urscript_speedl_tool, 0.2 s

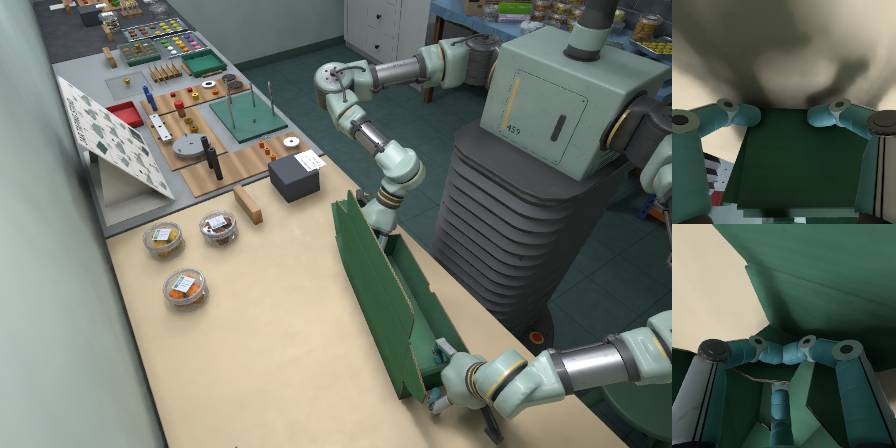R 44 766 645, -41 87 -27, 91 40 -7, 0, tips 0 -7 131, 5 2 131, -12 2 133. L 199 786 339, -16 89 43, -65 23 -73, 51, tips 0 33 134, 29 -16 134, -29 -17 134. Base. Camera 805, -1 72 70, 100 2 0

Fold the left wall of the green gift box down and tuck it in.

speedl(in_tool([0.000, 0.000, 0.000, 0.00, 0.00, 0.00]), a=5) # right
rq_move(237) # right
set_thumb([0.000, 0.000, 0.000]) # right
set_index([0.000, 0.000, 0.000]) # right
set_middle([0.000, 0.000, 0.000]) # right
speedl(in_tool([0.001, 0.002, 0.002, 0.00, 0.00, 0.00]), a=5) # left
rq_move(191) # left
set_thumb([0.000, -0.012, -0.005]) # left
set_index([-0.011, 0.013, -0.005]) # left
set_middle([-0.011, -0.014, 0.009]) # left
set_base([0.000, 0.000, 0.00])
